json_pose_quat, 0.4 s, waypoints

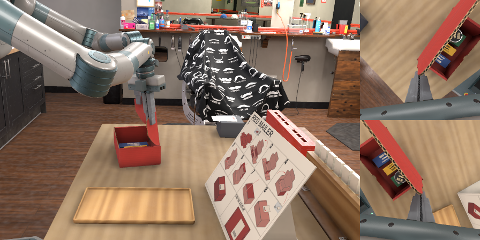R 608 -145 185, 12 0 -99, 72 -68 9, 2. L 606 127 185, 12 0 -99, -71 -69 -9, 2. Base. Camera 397 -1377 594, 24 92 -31, 97 -24 3
{"right": {"position": [0.608, -0.145, 0.185], "rotation": [0.024, 0.916, 0.397, 0.056], "gripper": 0.002}, "left": {"position": [0.606, 0.127, 0.185], "rotation": [0.025, -0.919, 0.390, -0.054], "gripper": 0.002}, "base": [0.000, 0.000, 0.000]}

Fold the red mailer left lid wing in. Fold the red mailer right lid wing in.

{"right": {"position": [0.586, -0.126, 0.178], "rotation": [0.011, 0.987, 0.114, 0.113], "gripper": 0.000}, "left": {"position": [0.585, 0.107, 0.178], "rotation": [0.012, -0.988, 0.109, -0.112], "gripper": 0.000}, "base": [0.000, 0.000, -0.001]}
